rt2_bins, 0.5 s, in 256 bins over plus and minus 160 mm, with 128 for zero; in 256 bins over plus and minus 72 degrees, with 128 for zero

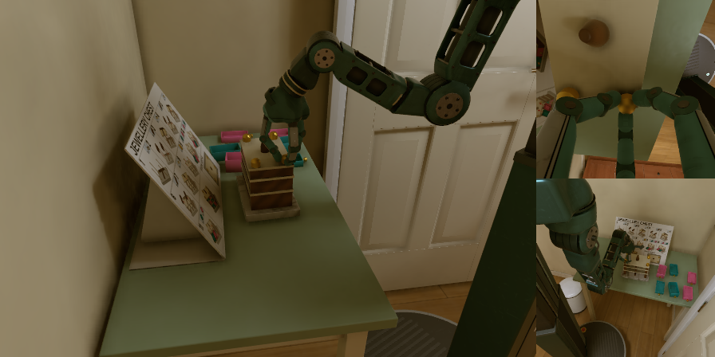R 305 320 952, 0 0 -100, -73 -69 0, 17, tips 0 -15 152, 15 9 151, -15 9 152. Base. Camera -321 776 1331, 73 -48 -49, -55 -83 -1

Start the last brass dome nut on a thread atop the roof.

0 128 128 128 128 129 37 252 128 131 127 126 127 126 131 126 126 128 128 128
